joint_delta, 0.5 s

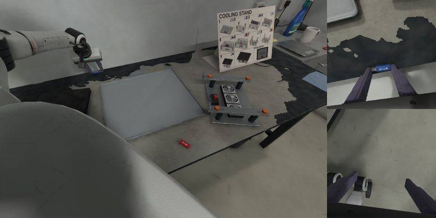R joints -26 132 28 116 -58 71 -140, 392 -296 168, 0 0 -100, 0 -100 0, 128. L joints 94 82 -115 58 -96 49 39, 432 793 18, 27 40 -88, -83 56 0, 51. Torso joints 208. Base. Head 39 49. Camera 131 49 474, 51 41 -75, 62 -78 0

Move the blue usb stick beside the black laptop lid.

L544561527615408569578497 B500500500 E500500
